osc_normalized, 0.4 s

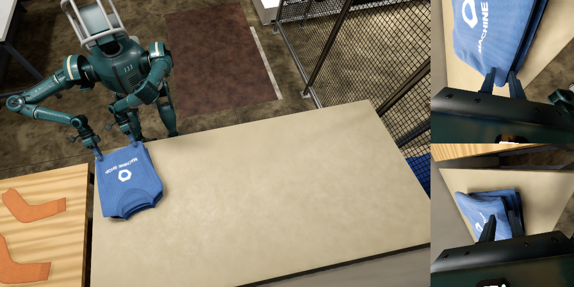R 426 -204 890, 66 17 -74, -71 -20 -68, 28. L 377 -16 890, 66 18 -73, -71 -19 -68, 28. Base. Camera 1025 384 2015, -44 3 -90, 16 99 -5

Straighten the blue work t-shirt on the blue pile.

[-0.089, -0.024, 0.126, -0.025, 0.098, 0.001, 0.42, -0.086, -0.024, 0.124, -0.028, 0.098, -0.001, 0.42, 0.000, 0.000, 0.000]
